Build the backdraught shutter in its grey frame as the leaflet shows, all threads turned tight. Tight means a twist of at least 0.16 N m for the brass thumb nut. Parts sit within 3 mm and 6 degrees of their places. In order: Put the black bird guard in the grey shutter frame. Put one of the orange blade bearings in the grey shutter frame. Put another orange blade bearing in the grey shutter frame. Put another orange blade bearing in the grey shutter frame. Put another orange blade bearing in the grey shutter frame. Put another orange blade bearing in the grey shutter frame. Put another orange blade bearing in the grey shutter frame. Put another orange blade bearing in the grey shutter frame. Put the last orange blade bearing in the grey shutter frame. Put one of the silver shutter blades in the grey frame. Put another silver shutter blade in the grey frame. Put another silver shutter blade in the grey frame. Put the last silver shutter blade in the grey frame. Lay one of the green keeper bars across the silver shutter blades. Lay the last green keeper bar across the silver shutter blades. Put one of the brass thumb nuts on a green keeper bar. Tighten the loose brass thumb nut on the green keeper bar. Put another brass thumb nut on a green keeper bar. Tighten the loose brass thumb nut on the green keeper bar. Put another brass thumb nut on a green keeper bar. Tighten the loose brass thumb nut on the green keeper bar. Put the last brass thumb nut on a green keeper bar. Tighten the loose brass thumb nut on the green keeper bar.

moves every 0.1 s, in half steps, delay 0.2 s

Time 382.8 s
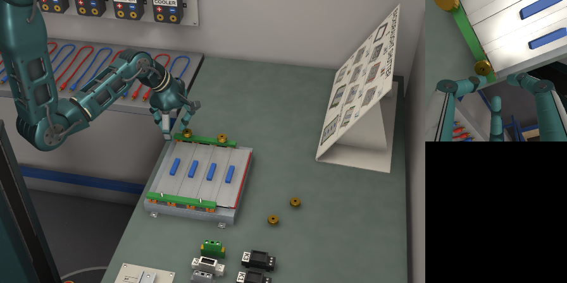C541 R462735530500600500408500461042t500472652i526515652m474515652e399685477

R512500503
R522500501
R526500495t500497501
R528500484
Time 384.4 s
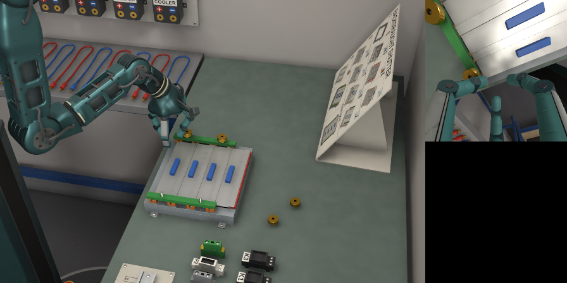C541 R462735525500600500407500462040t500475651i526515652m474515652e396685475

R516500516t500496501
R521500508
R525500496t500495501
R529500487t500494502
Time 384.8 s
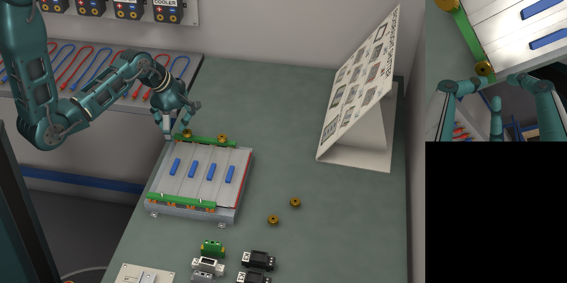C541 R463735531500600500408500461040t500475651i526515652m474515652e400685478

R524500475t500495502
R517502463
R503502460
R491500464t500504499
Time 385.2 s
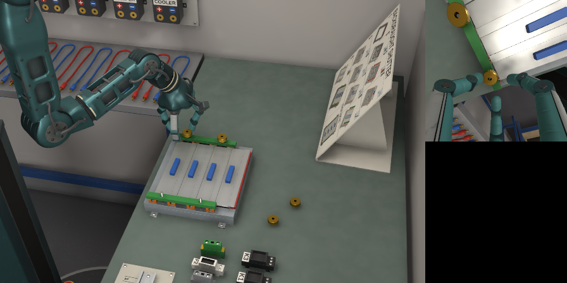C541 R468735529500600501408501461046t500465654i526515652m474515652e401685480

R479500476t500506498
R473502487t500508498
R470502499t500509498
R470502512t500510498
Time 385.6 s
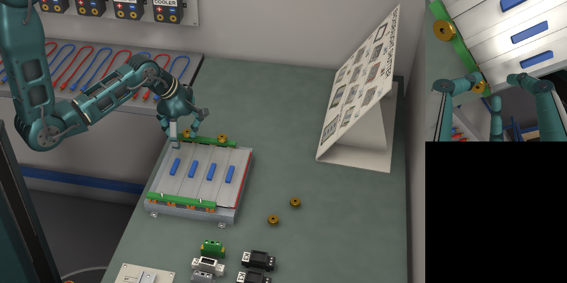C541 R467735523501600500408501462047t500463654i526515652m474515652e398685478

R473500526t500508498
R481500537
R493500535
R504500528t500497501
